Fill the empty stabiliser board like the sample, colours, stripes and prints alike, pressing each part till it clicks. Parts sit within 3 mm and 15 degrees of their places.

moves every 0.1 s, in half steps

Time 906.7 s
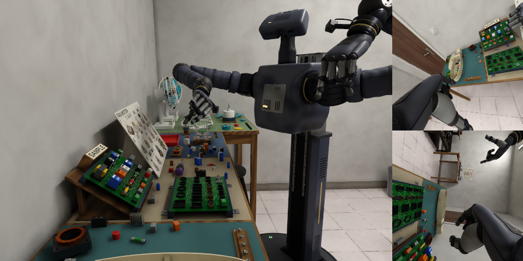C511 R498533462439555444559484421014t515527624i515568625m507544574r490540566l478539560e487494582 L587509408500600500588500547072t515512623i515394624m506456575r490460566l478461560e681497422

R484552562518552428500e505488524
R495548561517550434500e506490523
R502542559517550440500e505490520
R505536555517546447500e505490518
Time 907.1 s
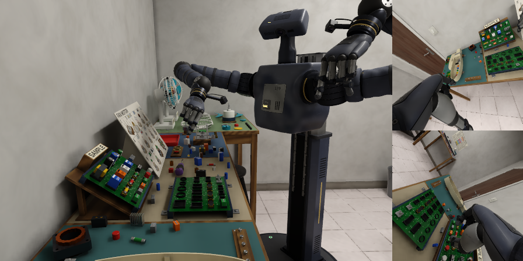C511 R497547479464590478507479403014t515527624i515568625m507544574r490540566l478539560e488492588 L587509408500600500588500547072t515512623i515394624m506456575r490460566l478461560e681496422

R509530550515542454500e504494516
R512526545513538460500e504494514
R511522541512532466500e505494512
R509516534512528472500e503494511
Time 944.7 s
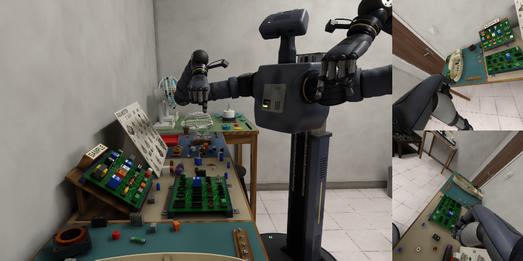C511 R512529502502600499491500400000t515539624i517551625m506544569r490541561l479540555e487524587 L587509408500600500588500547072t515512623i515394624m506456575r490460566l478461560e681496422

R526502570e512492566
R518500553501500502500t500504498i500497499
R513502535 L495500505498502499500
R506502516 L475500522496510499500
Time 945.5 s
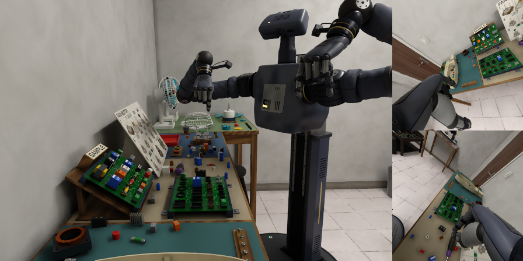C511 R516530512500600500491500400000t515539624i517550625m506544569r490541561l479540555e489523599 L578509416502600494594500534054t515500624i516407625m506456575r490460566l478461560e671498412

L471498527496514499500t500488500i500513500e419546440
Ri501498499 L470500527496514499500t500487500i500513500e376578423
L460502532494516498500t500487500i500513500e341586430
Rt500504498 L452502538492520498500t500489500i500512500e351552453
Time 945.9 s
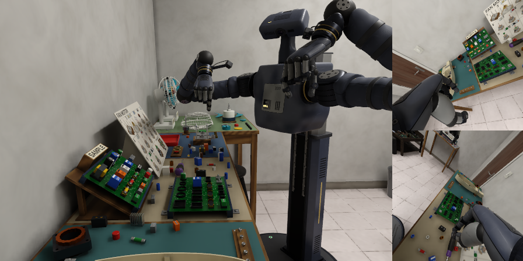C511 R516530512500600500491500400000t515538624i518549625m506544569r490541561l479540555e489523599 L570509422502600491597500522030t515485624i515424625m506456575r490460566l478461560e645513398

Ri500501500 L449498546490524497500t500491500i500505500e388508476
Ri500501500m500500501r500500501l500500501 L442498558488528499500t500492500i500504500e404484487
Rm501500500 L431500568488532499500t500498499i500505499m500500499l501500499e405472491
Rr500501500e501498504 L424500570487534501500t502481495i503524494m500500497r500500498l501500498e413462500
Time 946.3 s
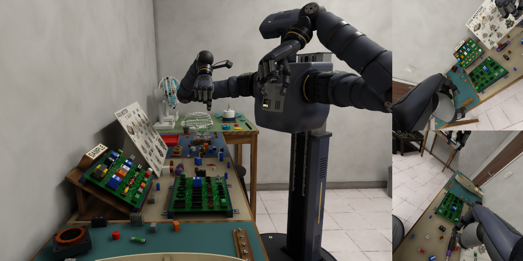C511 R516529512500600500491500400000t515538624i518548625m507544569r490541562l478540556e489522599 L556509435500598481600500500018t515477624i516432625m506456574r490460566l479461560e621511394

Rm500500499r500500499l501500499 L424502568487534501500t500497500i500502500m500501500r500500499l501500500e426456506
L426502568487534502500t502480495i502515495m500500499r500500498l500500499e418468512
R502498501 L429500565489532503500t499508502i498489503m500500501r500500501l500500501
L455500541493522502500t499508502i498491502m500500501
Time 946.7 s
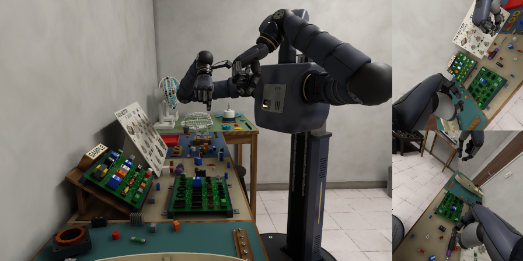C511 R516530512500600500491500400000t515538624i518548625m506544568r490541561l479540555e489522599 L540509449494596472597499476004t516467623i517439624m506456573r490460565l479461559e602504396

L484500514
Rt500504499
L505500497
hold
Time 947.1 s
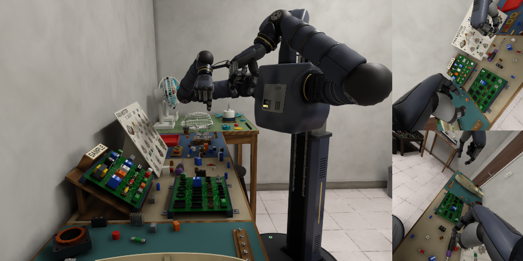C511 R516529512500600500491500400000t515537624i518548625m506544568r490541560l479540555e489522599 L539509449493596472597500474016t515475625i515432625m506457574r490460566l479461560e599504397

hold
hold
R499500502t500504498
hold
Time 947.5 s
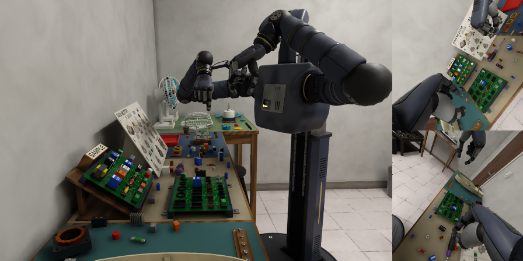C511 R516530512500600500491500400000t515537624i518548625m506544568r490541560l479540555e489522599 L539509449493596472597500474016t515475625i515432625m506457574r490460566l479461560e599504397

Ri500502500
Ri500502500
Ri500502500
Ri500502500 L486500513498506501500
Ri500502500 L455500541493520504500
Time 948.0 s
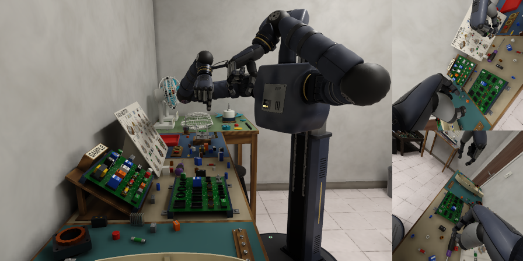C511 R516530512500600500491500400000t515537623i518548625m506544568r490541560l479540555e489522600 L536509451491595471596500471016t515475625i515432625m506457574r490460566l479461560e598504397

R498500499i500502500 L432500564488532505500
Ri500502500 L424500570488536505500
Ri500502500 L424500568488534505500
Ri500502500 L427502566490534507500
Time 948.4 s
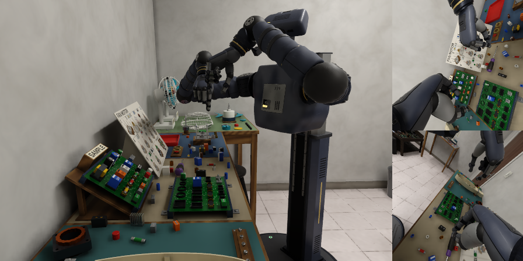C511 R515530512500600500491500400000t515537623i518548625m506544568r490541560l479540555e489522599 L521509464481592466586499450016t515475625i515432625m506457574r490460566l479461560e580503405

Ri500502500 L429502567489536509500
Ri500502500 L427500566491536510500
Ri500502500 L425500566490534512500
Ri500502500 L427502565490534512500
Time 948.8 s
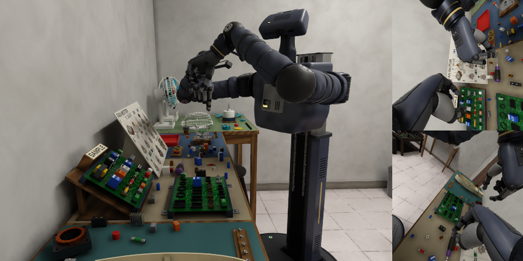C511 R515530512500600500491500400000t515537623i518548625m506544568r490541560l479540555e489522599 L502509481464587466568499426016t515475625i515432625m506457574r490460566l479461560e566503414

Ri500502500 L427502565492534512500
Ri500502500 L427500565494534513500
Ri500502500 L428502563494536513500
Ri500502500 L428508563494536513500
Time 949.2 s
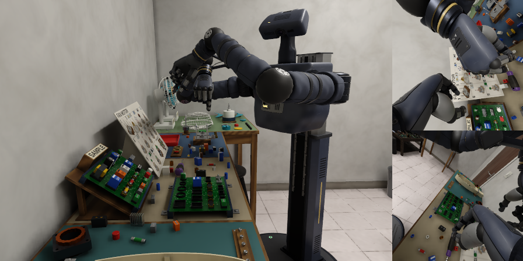C511 R515530512500600500491500400000t515537623i518548625m506544568r490541560l479540555e489522599 L485510495449582473546499411016t515475625i515432625m506457574r490460566l479461560e556505425

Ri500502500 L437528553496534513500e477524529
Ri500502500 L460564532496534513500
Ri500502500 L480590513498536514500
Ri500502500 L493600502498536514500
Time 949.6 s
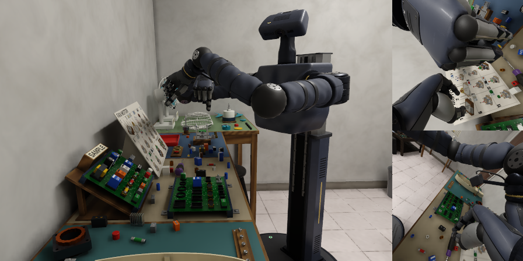C511 R515530512500600500491500400000t515537623i519548625m506544568r490541560l479540555e489523599 L476525503435575486520500402016t515475625i515432625m506457574r490460566l479461560e553515428

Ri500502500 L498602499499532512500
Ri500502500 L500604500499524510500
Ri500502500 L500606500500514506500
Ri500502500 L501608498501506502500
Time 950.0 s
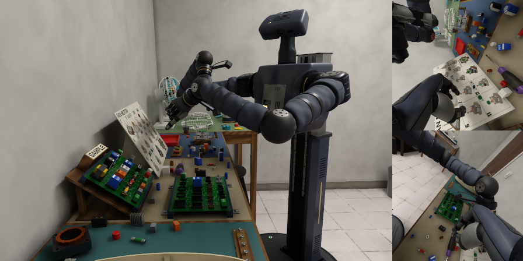C511 R515530512500600500491500400000t515537623i519548625m506544568r490541560l479540555e489523599 L476548503429571496505500400016t515475625i515432625m506457574r490460566l479461560e559532425

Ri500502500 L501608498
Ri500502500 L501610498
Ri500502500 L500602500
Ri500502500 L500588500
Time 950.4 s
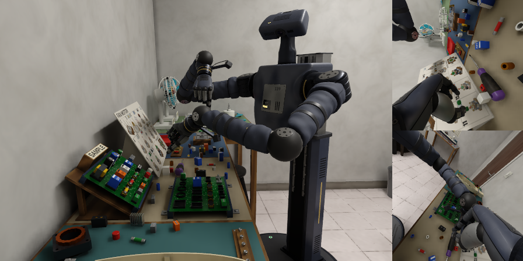C511 R515530512500600500491500400000t515537623i519548625m506544568r490541560l479540555e489523599 L476571503429571497505500400016t515475625i515432625m506457574r490460566l479461560e565545425

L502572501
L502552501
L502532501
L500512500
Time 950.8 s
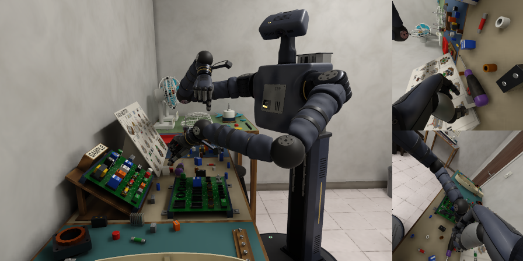C511 R515530512500600500491500400000t515537623i519548625m506544568r490541560l479540555e489523599 L476582503429571497505500400016t515475625i515432625m506457574r490460566l479461560e567551427

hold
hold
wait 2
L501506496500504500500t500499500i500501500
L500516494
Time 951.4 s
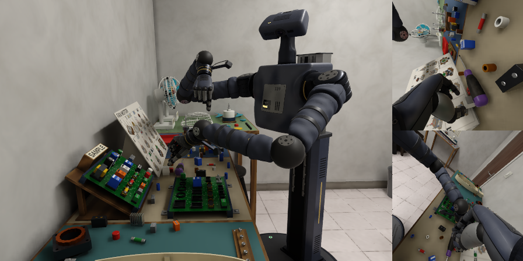C511 R515530512500600500491500400000t515537623i519548625m506544568r490541560l479540555e489523599 L476582503429571498503500400016t515475625i515432625m506457574r490460566l479461560e567551427

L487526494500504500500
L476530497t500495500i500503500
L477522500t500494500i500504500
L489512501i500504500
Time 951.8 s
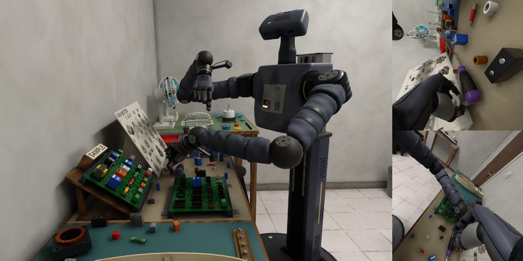C511 R515530512500600500491500400000t515537623i519548625m506544568r490541560l479540555e489523599 L473587502429571499502500400012t515472625i515434625m506457574r490460566l479461560e566552429

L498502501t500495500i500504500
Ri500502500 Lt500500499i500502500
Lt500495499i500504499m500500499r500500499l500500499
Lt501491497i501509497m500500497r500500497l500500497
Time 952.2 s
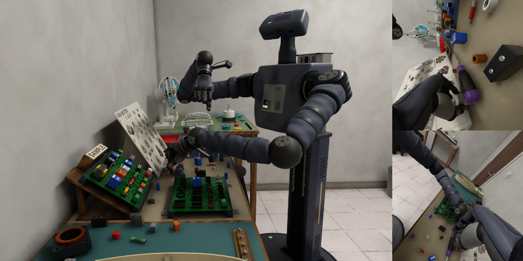C511 R516530512500600500491500400000t515537623i519548625m506544568r490541560l479540555e489523599 L472588502429571499502500400008t515469624i515436626m506457574r490460566l479461560e566552429

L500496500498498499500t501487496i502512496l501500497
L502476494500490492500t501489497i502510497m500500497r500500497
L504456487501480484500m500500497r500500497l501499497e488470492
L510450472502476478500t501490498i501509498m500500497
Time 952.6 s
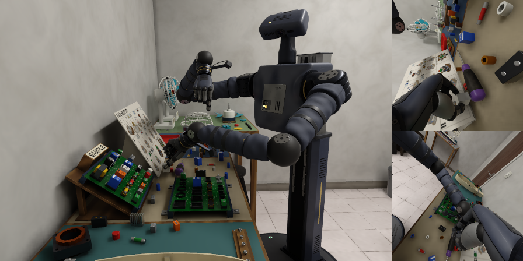C511 R515530512500600500491500400000t515537623i519548625m506544568r490541560l479540555e489522599 L472583500434575493510500400006t515468624i516437625m506457570r490460562l479461556e564549428

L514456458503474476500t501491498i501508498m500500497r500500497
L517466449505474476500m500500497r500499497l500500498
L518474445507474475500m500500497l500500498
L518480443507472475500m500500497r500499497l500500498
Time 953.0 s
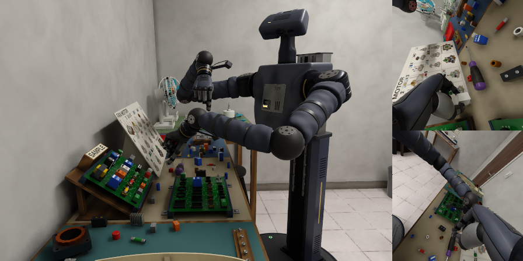C511 R515530512500600500491500400000t515537623i519548625m506544568r490541560l479540555e489522599 L477576489452586485529500404007t515468624i516437625m507456567r490459559l479460553e566544423

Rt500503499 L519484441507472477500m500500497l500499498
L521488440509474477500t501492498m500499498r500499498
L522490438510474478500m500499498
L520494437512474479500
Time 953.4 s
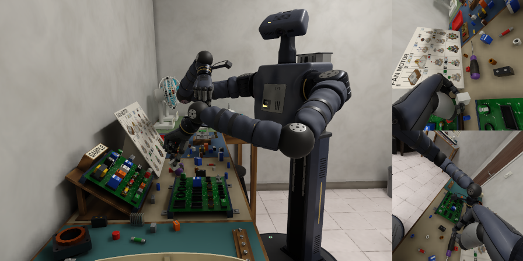C511 R515530512500600500491500400000t515537623i519548625m506544568r490541560l479540555e489522599 L482573476471594483549500413007t515468624i516437625m507456563r490458556l478459551e570541418

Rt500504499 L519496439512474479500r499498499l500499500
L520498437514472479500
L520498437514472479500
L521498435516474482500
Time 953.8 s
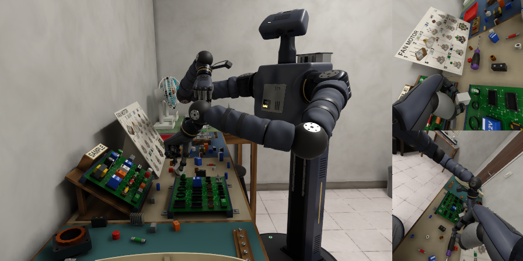C511 R515530512500600500491500400000t515537623i519548625m506544568r490541560l479540555e489522599 L487573464487599489564500423007t515468624i516437625m507455563r490457556l478458551e576540413

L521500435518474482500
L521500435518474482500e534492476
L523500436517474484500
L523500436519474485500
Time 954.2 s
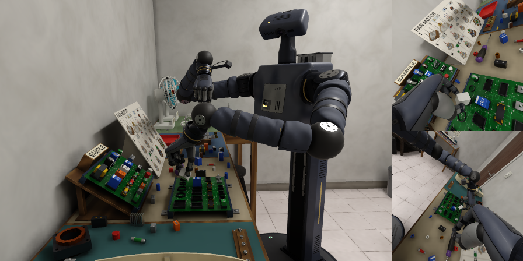C511 R515530512500600500491500400000t515537623i519548625m506544568r490541560l479540555e489522599 L493572448503600503580500439007t515468624i516437625m507455563r490457556l478458551e584539408

L523502436521472485500
L523500436520472487500
L523502436520474489500
L523502434522474490500
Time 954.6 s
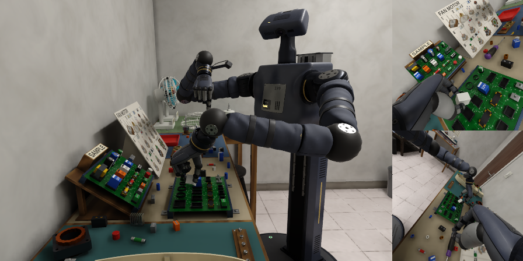C511 R515530512500600500491500400000t515537623i519548625m506544568r490541560l479540555e489522599 L498573436510598519589500455007t515468624i516437625m507455563r490457556l478458551e592539404

L525504434524474490500
L524508436523474492500
L524510436523474494500
L524512436523474494500
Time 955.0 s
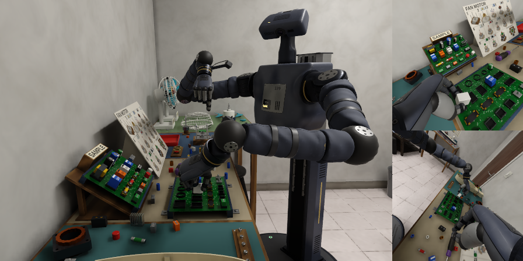C511 R515530512500600500491500400000t515537623i519548625m506544568r490541560l479540555e489522599 L503574422510592538597500474007t515468624i516437625m507455563r490457556l478458551e600541402

L524518436524472495500e533504493
L524524438524472496500e535506495
L525530443523474498500e532512499
L523538450525474499500
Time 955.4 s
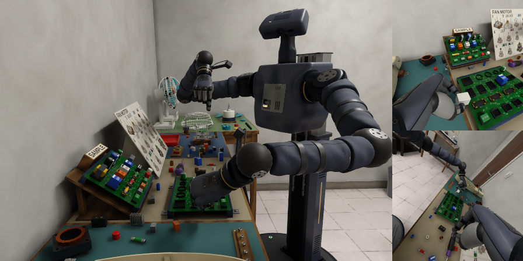C511 R516530512500600500491500400000t515537623i519548625m506544568r490541560l479540555e489522599 L509579408502581558600500497007t515468624i516437625m507455563r490457556l478458551e608543401

L518546457523474500500
L512546472518478501500
L506540487514484502500
Ri500502500 L501528498508492502500
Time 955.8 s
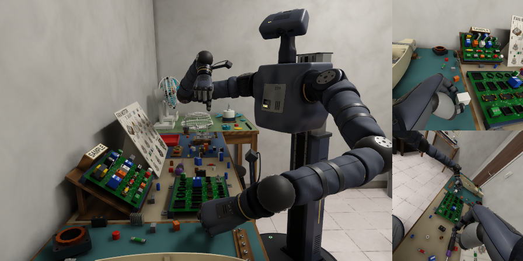C511 R516530512500600500491500400000t515537623i519548625m506544568r490541560l479540555e489522599 L512588401491572569599500514007t515468624i516437625m507455563r490457556l478458551e612548403

L500516500
L500506500
hold
hold
Lt500496499i500504499
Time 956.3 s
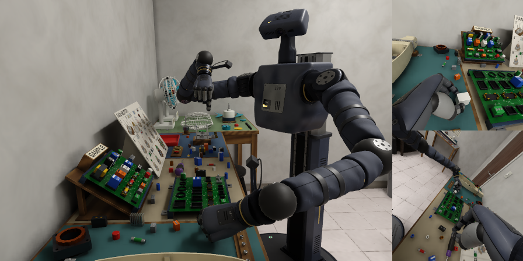C511 R515530512500600500491500400000t515537623i519548625m506544568r490541560l479540555e489522599 L512590401490571570599500515007t515468624i516437625m507455563r490457556l478458551e612549403

Lt499500500i500501500
Lt500502500i500498500
Lt500503500i500497500
Lt500503500i500496500
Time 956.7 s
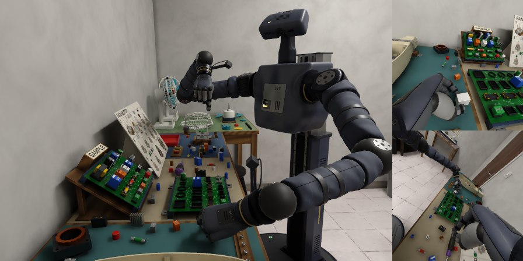C511 R515530512500600500491500400000t515537623i519548625m506544568r490541560l479540555e489522599 L512590401490571570599500515011t515471625i515434626m507455563r490457556l478458551e612549403

Lt500505500i500496500m500501503r500501502l500501501
Li500498500m500501506r501504503l501502505
Lr500501505l500501503
Lm500500506r500501503l501502504
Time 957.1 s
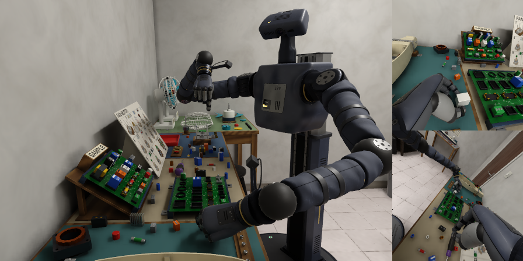C511 R515530512500600500491500400000t515537623i519548625m506544568r490541560l479540555e489522599 L512590401490571570599500515016t515475625i515431626m507457568r490459560l478460555e612549403

Lm500500503r500499505l501502503
Ll501501503
L500498500m500500502r500499503
L499492502496500499500r500500502l500500502
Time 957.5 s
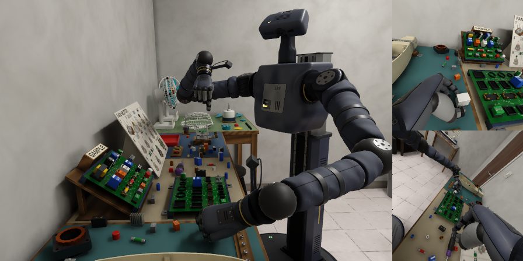C511 R515530512500600500491500400000t515537623i519548625m506544568r490541560l479540555e489522599 L512590401490571569599500515016t515475625i516431626m507457572r490459564l479461558e612549403

L501482502486500498500m500500502
L501476504476500497500m499500502
L499478504470500496500r500501501
L498482506468500495500
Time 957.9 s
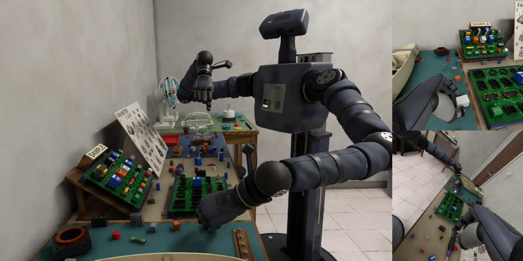C511 R516530512500600500491500400000t515537623i519548625m506544568r490541560l479540555e489522599 L512586401492583555599500515016t515475625i516431626m506457574r490459566l478461559e615545401

L498484506466500495500
L498484506464500494500
L500484508466500495500
L499486510466500495500e503474490
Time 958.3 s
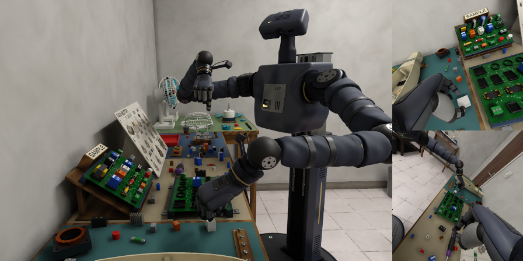C511 R516530512500600500491500400000t515537623i519548625m506544568r490541560l479540555e489522599 L512583402496595531599499515016t515475625i516431626m506457574r490460566l478461559e617539399

L500486508466500495500
L499486510466500496500
L499488512466500496500
L498490514466500495500
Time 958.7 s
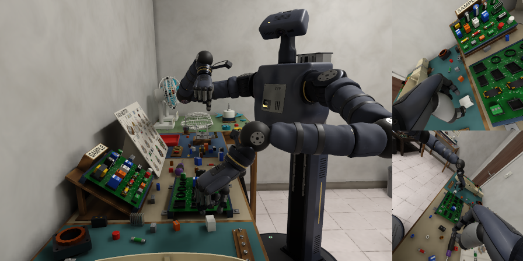C511 R516530512500600500491500400000t515537623i519548625m506544568r490541560l479540555e489522599 L512581403500600505599500516016t515475625i516431626m506457574r490460566l478461559e616536397

L498490516464500494500
L497494518464500494500
L495498517466500495500
L497502518466500495500
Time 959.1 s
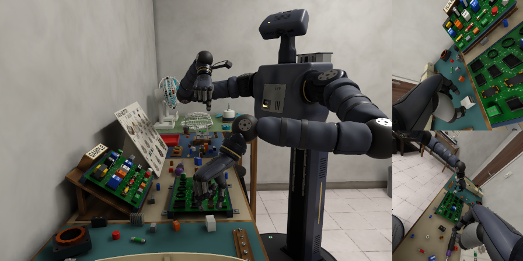C511 R515530512500600500491500400000t515537623i519548625m506544568r490541560l479540555e489522599 L511580406504597478599499516016t515475625i516431626m506457574r490460566l478461559e611536398

L498504516466500495500
L498506516466500495500
L498510516464500494500
L498512514464500494500
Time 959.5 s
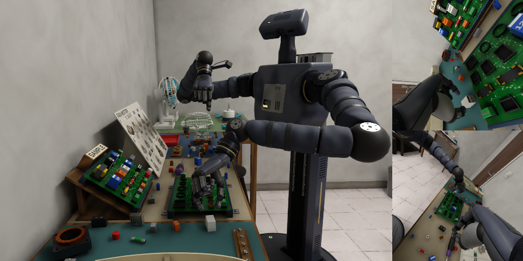C511 R516530512500600500491500400000t515537623i519548625m506544568r490541560l479540555e489522599 L510581409508588453599499516016t515475625i516431626m506457574r490460566l478461559e604539400

L499514512466500495500
L498516508466500495500
L498518506466500495500e471510513
L501514504474500497500
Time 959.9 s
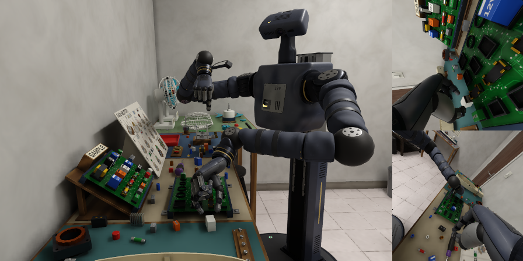C511 R515530512500600500491500400000t515537623i519549625m506544568r490541560l479540555e489522599 L510584410511573433599500516016t515475625i516431626m506457574r490460566l478461559e598542403

L501504502486500498500
hold
L500500500
hold
L500512494502504501500t500499500i499501500
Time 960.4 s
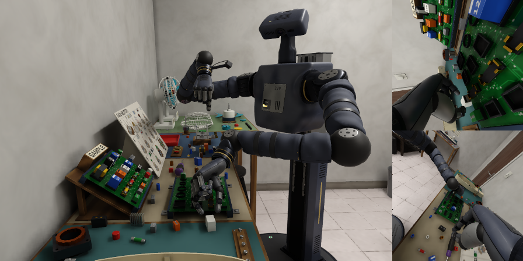C511 R516530512500600500491500400000t515537623i519549625m506544568r490541560l479540555e489522599 L510584410512570430599500516016t515475625i516431626m506457574r490460566l478461559e596542404

L503532482502510501500
L504536478502510501500t501494500i500505500
L504522485t500494500i500506500
L502510492t500495500i500506500
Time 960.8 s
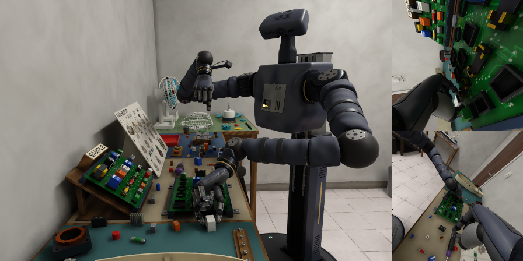C511 R516530512500600500491500400000t515537623i519549625m506544568r490541560l479540555e489522600 L511590406508571430599500511010t515471625i515435626m506457574r490460566l478461559e601543403

Lt500495500i501506500
L500500500t500497499i500504499
Lt501492497i501508497m500500499r500500498l500499499
Rt500504499 Lt502488496i502512496m501500497r500500497l501500497
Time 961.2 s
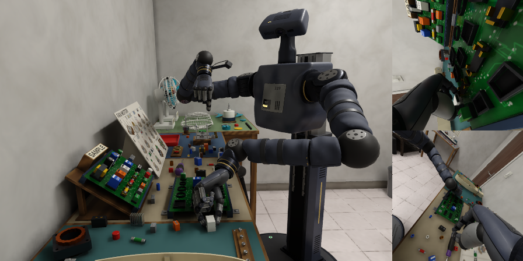C511 R515530512500600500491500400000t515537623i519549625m506544568r490541560l479540555e489522600 L511591406508571430599500511007t515469624i515437626m506457574r490460565l478461559e601543403

L500496500508500502500r500500497l501499497
L501490498522498502500t501490497i501510497m500500497r500500497
Ri500501500 L501488496534498504500i501509497m500500497r500500497l501499498
L500486494536500504500m500500497r500500497l500500498
